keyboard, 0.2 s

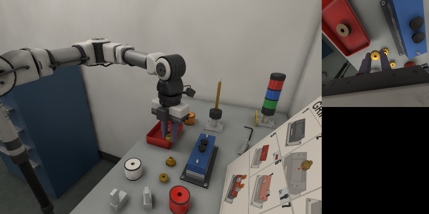R 21 330 460, -1 100 0, 77 1 -64, 24. Base. Camera 409, -1 44 90, 100 2 0

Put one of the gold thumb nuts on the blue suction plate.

> d32 r6 w6 q18 x24
